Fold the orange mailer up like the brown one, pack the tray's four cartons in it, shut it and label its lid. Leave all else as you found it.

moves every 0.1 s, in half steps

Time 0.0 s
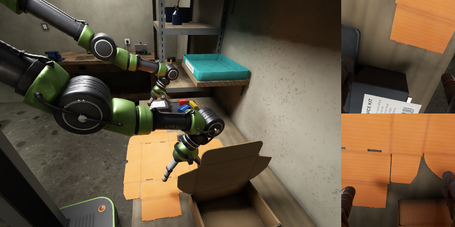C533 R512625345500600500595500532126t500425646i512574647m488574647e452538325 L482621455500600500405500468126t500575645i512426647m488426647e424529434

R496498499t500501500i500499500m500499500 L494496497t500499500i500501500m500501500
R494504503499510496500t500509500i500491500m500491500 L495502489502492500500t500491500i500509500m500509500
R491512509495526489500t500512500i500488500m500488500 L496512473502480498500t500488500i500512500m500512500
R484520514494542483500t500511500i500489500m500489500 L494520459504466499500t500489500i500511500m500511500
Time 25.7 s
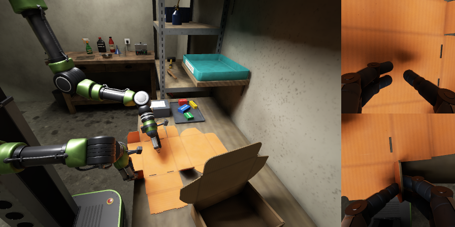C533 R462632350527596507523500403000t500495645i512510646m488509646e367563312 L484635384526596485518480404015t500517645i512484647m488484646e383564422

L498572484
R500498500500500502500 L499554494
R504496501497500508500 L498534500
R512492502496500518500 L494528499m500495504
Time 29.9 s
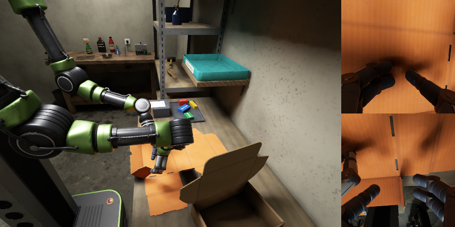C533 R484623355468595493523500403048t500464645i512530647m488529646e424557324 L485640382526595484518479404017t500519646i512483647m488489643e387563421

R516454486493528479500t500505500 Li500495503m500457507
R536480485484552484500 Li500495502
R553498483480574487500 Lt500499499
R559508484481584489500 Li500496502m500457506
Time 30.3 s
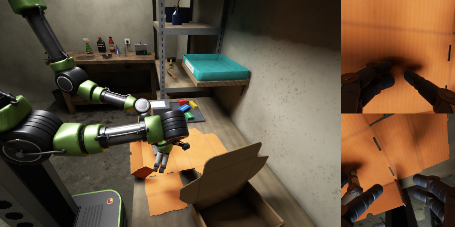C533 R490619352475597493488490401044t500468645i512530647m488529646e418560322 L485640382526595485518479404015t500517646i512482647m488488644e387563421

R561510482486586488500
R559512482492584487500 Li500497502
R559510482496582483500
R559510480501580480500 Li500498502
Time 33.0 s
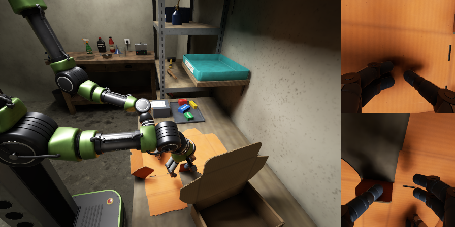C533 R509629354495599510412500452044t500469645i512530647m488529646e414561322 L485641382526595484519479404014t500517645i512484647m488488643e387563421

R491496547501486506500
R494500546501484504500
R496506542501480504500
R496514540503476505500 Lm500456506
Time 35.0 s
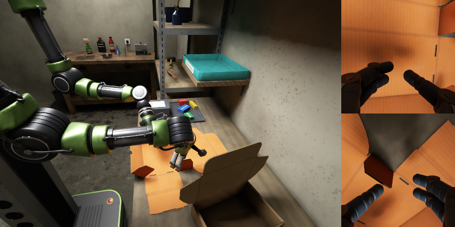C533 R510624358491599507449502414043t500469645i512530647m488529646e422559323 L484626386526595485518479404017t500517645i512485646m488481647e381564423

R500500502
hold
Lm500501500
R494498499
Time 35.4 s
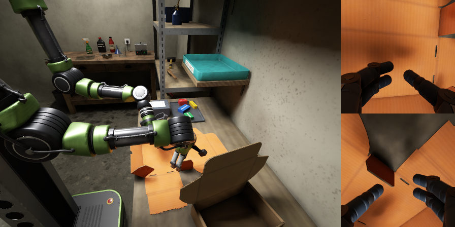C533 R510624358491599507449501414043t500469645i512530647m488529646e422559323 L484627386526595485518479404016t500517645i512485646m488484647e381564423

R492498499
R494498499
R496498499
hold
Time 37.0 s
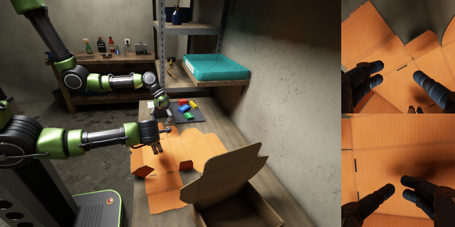C533 R484634385516595525528520406007t500488643i512511645m488513645e402564322 L488624428500598478593492464044t500531645i512470647m488470647e387563429

R496580518t500496502i500504501m500502501 L514508589479424519500
R497556506t500495502 L508518562486448512500
R496538499i500503501m500502501 L502532529493474505500
R494530499m500506504 L499556506
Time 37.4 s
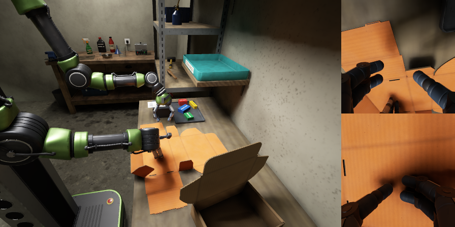C533 R485641387517595525528520406010t500483645i512513645m488509641e405563324 L489628438500595470600497493044t500531645i512470647m488470647e390562432

L500574498
Ri500504502m500509506 L502560498
R492524503m500511507
Ri500506503m500513508 L502508502
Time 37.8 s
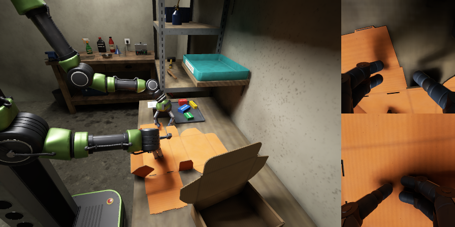C533 R485641386517595525528520406010t500483645i512512644m488508641e406563324 L490637438501595470600497493044t500531645i512470647m488470647e392561432

R492524503500500500500m500515509
Ri500507504m500516509
Ri500508504m500518510
R492524503i500508504m500520510
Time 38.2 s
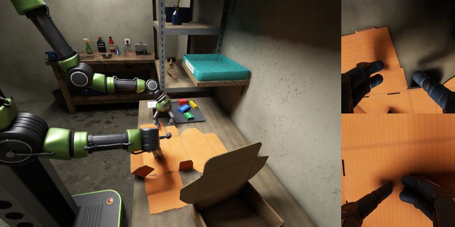C533 R485641387517595525528520406010t500483645i512513645m488509642e406563324 L489637438501595470600497493044t500531645i512470647m488470647e392561432

Ri500509504m500522511 L502500502
Rm500523511 L506502503
Ri500509504m500524511
hold
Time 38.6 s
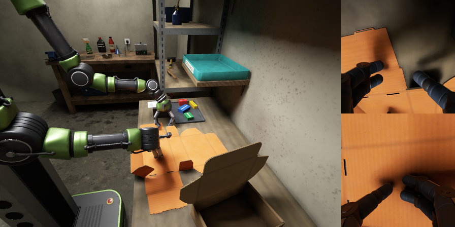C533 R485641387517595525528520406012t500483645i512515647m488510643e406563324 L490638438501595470600497493044t500531645i512470647m488470647e393561432

Rm500525510
hold
Ri500508502m500526509
Ri500509502m500527509 L504500499
Rm500528509 L508498487
Rm500529509 L510494475
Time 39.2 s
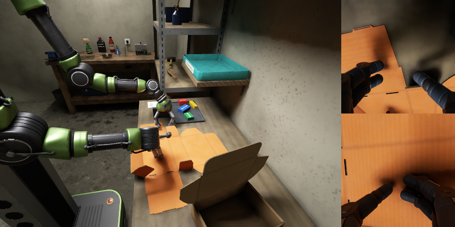C533 R485640387517595525528520406013t500483645i512516647m488510644e406563324 L490637437501595470600497493044t500531645i512470647m488470647e393561432

Ri500508501 L510482469
Rm500530508 L511472467
Rm500531508 L511468463500500502500
L512472459502500502500
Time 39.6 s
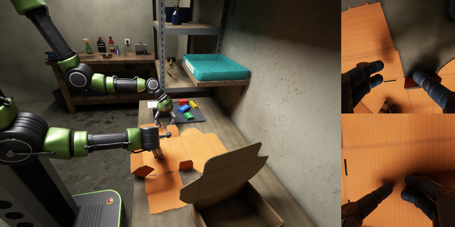C533 R485640387517595525528520406014t500483645i512518647m488511644e406563324 L492632430500595470600498493044t500531645i512470647m488470647e392562430

Ri500505501m500532508 L512476455504502503500t500500501
L515482454506504503500
Ri500504501m500532508 L515488454506508503500
Ri500503502m500533509 L515492454506510503500
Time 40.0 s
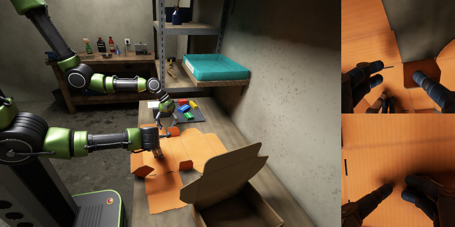C533 R485641387517595525528520406014t500483645i512518647m488511643e406563324 L494629422498596473600499490044t500531646i512470647m488470647e393561428

L514498456506514503500
Ri500502502 L514502458504516501500
L513510461504520501500
Ri500501501m500534508 L513516465504522501500
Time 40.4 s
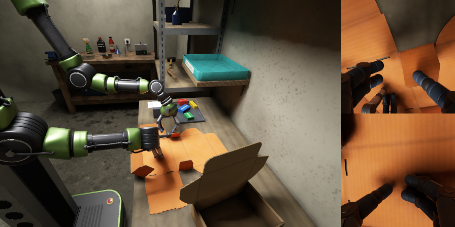C533 R485640387517595525528520406014t500483645i512518647m488511644e406563324 L496630415495597477598500480043t500531646i512470647m488470647e397560427

L513524467504524501500
Ri500500501m500535508 L514528472504528499500t500500499
L513536478504532499500
L512538484502534498500t500501499
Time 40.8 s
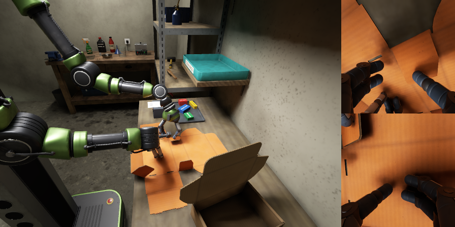C533 R485640387517595525527520406014t500483645i512518647m488511644e405563324 L498635410491598481593501463043t500530645i512470647m488470647e403558425

Ri500499501m500536508 L509536491502530498500
L506528497502524498500t500501500
Ri500498501 L504508501
Rm500537508 L501482506502504500500
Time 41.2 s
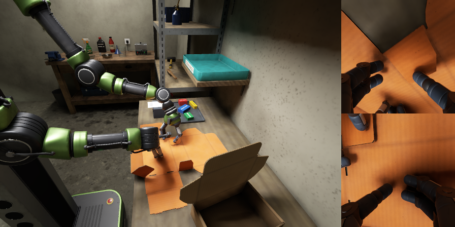C533 R485640387517595525527520406013t500483645i512517647m488511644e405563324 L499638409490598483587501451043t500531645i512470647m488470647e408556425

Ri500499500 L496452518504498501500t500501501
L492430531506498499500
Rm500538508 L487426549509508493500
L484436554510518487500
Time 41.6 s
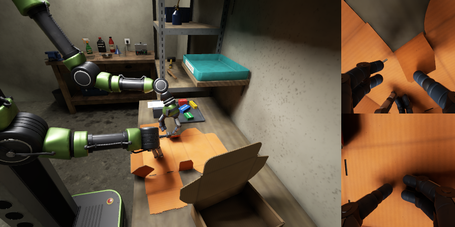C533 R485641387517595525528520406013t500483645i512516647m488511643e406563324 L497627415493599488586500449044t500532646i512470647m488470647e402558426

L494458542510532483500
Rm500539508 L509476523510546485500
L523488509510562487500t500499500
L534492503509576491500
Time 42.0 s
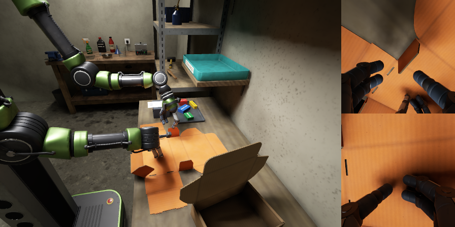C533 R485640387517595525528520406013t500483645i512516647m488512644e406563324 L498622420499600495567497426044t500531646i512470647m488470647e401559428

Rm500539507 L545496498511590493500
L547496496509592495500
L535498497505566497500
L516498498
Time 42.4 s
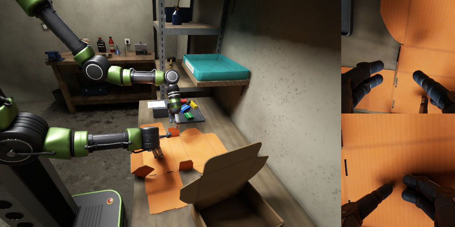C533 R485641387517595525527520406013t500483645i512515647m488512643e406563324 L505621420501600500525500403044t500531646i512470647m488470647e415552429

hold
Ri500501500 L500500500
hold
Rm500539508
hold
L502502498
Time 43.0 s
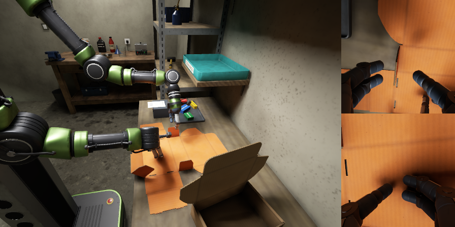C533 R485641387517595525528520406013t500483645i512516646m488512643e406563324 L505621420502600500523500403044t500531646i512470647m488470647e416551429

L502504498
Rm500538508
hold
L502500500
hold
Lt500499500i500501500m500501500
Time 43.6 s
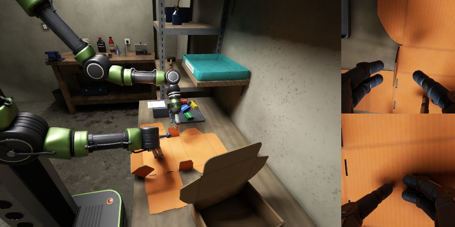C533 R485641387517595525528520406013t500483645i512516646m488512643e406563324 L506622419501600500523500403044t500531646i512470647m488470647e416551429

Rm500537508 L500518502t500495500i500505500m500505500
L499544504502500500500
L497556504t500495500i500505500m500505500
L498550502t500495500i500505500m500505500
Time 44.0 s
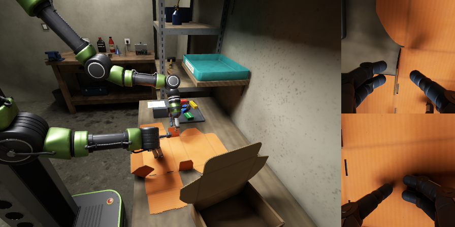C533 R485641387517595525528520406013t500483645i512516646m488512643e406563324 L505628420501600501523500403033t500526646i512475647m488475647e418550429

L500534500t500495500i500505500m500505500
Rm500536509 L500520500t500495500i500505500m500505500
Lt500495500i500505500m500505500
L502504500t500495500i500505500m500505500
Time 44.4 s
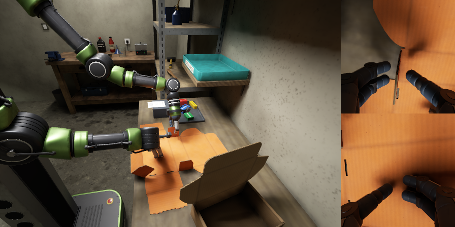C533 R485641387517595525528520406013t500483645i512516646m488512643e406563324 L505632420501600501523500403021t500520646i512481647m488481647e419549429

Ri500501501 Lt500495500i500505500m500505500
Lt500495500i500505500m500506500
Lt500495500i500505500m500505500
Lt500495500i500505500m500506500
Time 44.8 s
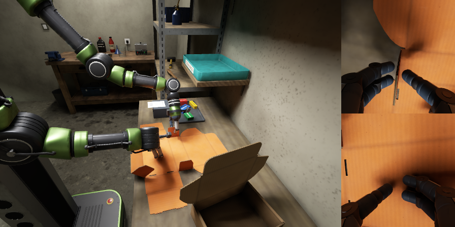C533 R485641387517595525528520406013t500483645i512515646m488512643e406563324 L505632420501600501523500403010t500514646i512487647m488487647e419549429

Rm500535509 Lt500495500i500505500m500506500
Lt500495500i500505500m500506500
L498500500501500496500t500494500i500505500m500506500
Ri500502501 L496498499501500492500i500505500m500505500
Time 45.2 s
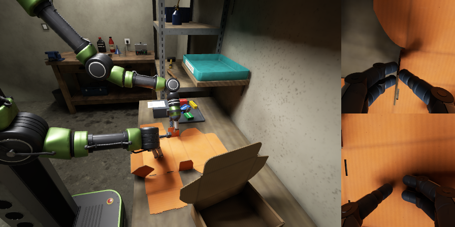C533 R485641387517595525527520406013t500483645i512515646m488512643e406563324 L505632420503600501523500403000t500509646i512491647m488492648e419550429

L488496496505500480500t500496498i500503499m500504498
L479492493509500465500t500490494i500507496m500509495
L467490489511500449500t500484491i500512494m500513493
L460488486514500439500t500483491i500512494
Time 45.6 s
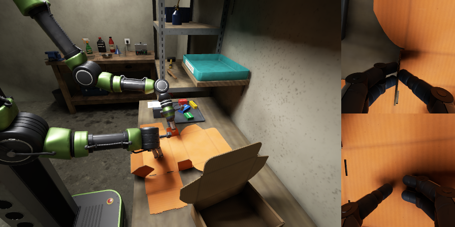C533 R485641387517595525527520406013t500483645i512515646m488512643e406563324 L502630419526596506523500403000t500508645i512493646m488493647e403558427

Rm500534509 L456490486512500443500i500512494m500514494
L456494486510500455500
L457500488506500469500
Ri500503501 L457506488505500478500
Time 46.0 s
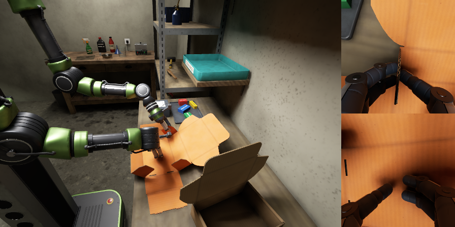C533 R485641387517595525528520406013t500483645i512515646m488512643e406563324 L496629417550585512523500403000t500508645i512493646m488493647e381564425

L457512488504502486500
L457516488
L459522488500500498500
L461526489500500500500
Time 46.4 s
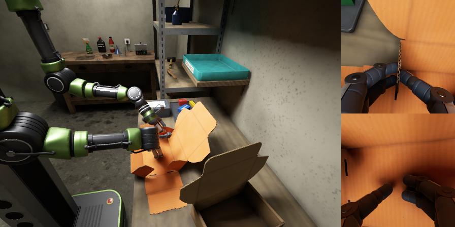C533 R485641387517595525528520406013t500483645i512515646m488512643e406563324 L490630415555582514523500403000t500507645i512493645m488493647e372565425

Rm500533509 L463530489
L467532491m500515492
L473532492500500500500
L477532495
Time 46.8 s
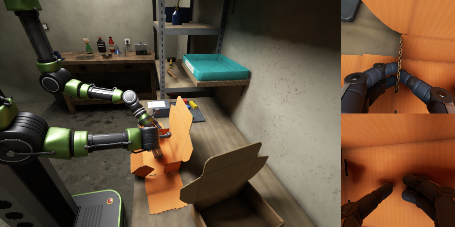C533 R485641387517595525528520406013t500483645i512515646m488512643e406563324 L484634414557581514523500403000t500507645i512493645m488492647e367565425

R494512497 L482528496
R494488497
R495456495
R494428487i500499499m500529506
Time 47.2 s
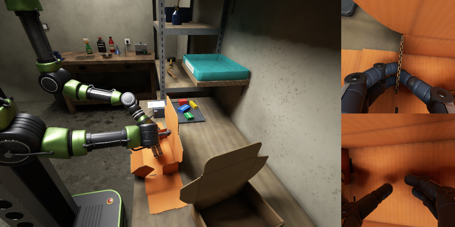C533 R484636387517595525528520406026t500483645i512518647m488536651e404564324 L483635414557581514524500403000t500507644i512493645m488492647e365565425

R489404476i500498499m500511501
R483390465m500483497 Lt500486494i500512496m500517492
R482408467m500477496
R489446480m500479495
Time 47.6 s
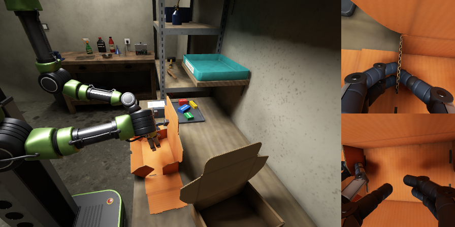C533 R482619382517595526528520406020t500483645i512516646m488524649e397565320 L483635414557581514524501403000t500507645i512492646m488492647e365565425

Rm500488497
hold
hold
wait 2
R500502498
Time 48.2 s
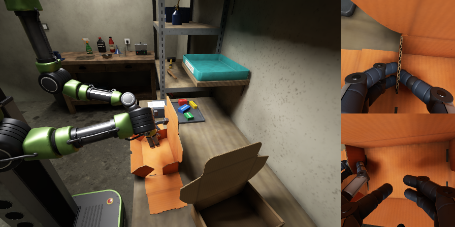C533 R482618382517595525528520406016t500483645i512516646m488516647e397565320 L483635414557581514524500403000t500507645i512492646m488492647e365565425

R502502498
hold
hold
hold
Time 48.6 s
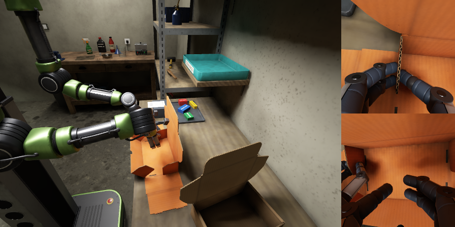C533 R482618381517595525528520406016t500483645i512516646m488516647e397565320 L483635414557581514524500403000t500507645i512492646m488492647e365565425

R491498489509516521500
R485496478518530543500
R482496467526540558500
R482496467528542560500 Lt500486493m500517490
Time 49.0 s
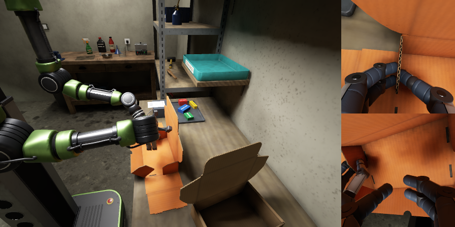C533 R479618378498594535504535406016t500483645i512516646m488516647e398565319 L483635414557581514523500403000t500507645i512493646m488492647e365565425

R481496465530542561500
R479498465530542561500
R479498465532542561500
R478498467534542559500
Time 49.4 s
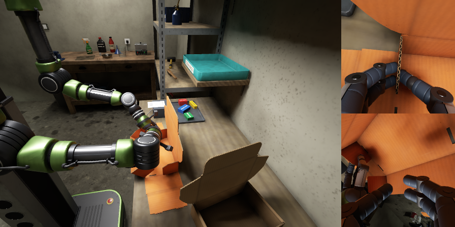C533 R475617372476580555464546419016t500483645i512516646m488516647e398565318 L483636414557581514523500403000t500507644i512492646m488492647e365565425

R478498467536540558500
R476500466539540556500
R476502466541540556500
R474502466543540556500
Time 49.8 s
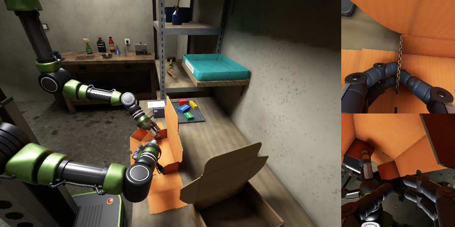C533 R471616366469553579430544444016t500483645i512516646m488516647e396565316 L483636414557581514523501403000t500507644i512492646m488492647e365565425

R474500466545538555500
R476504468544536548500
R485528480530522528500
R497550494515508508500
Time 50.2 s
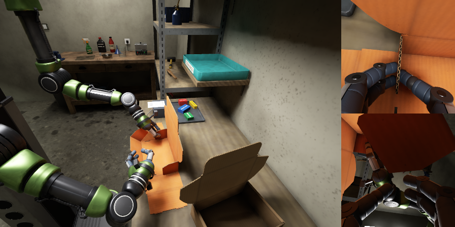C533 R468618362475525594411534468016t500483645i512516646m488516647e393565315 L483635414557581514523501403000t500507644i512492646m488492647e365565425

R512546502504502501500
R520528505500502502500
R527510506499504510500
R533502509500506514500
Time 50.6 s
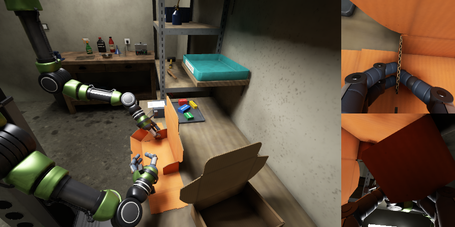C533 R472623363476523594410531470016t500483645i512516646m488516647e400564314 L483636414557581514524501403000t500507644i512492646m488492647e365565425

R539502509500508516500
R543506510500510516500i500499500
R543510510499510518500
R543514512501510518500
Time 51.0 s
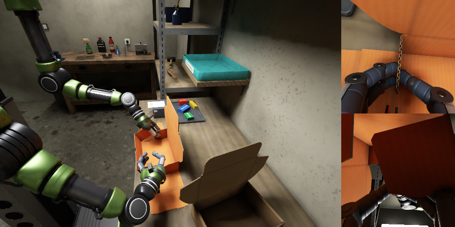C533 R480623364479521596405519475016t500483645i512516647m488516647e405563314 L483635414557581514523501403000t500507644i512492646m488492647e365565425

R541518512501506520500i500498500 Lt500487494m500518491
R539522513501502522500
R534526515501500524500
R528528514500500526500
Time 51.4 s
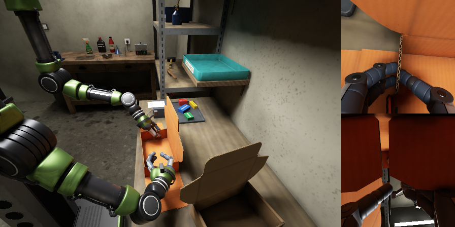C533 R487626366478518596403504477015t500483645i512515647m488516647e415561314 L483636414557581514524501403000t500507644i512492646m488492647e365565425

R513526510500500526500i500502501
R499524508499500524500i500499500
R490522511500500516500i500495499
R488520512
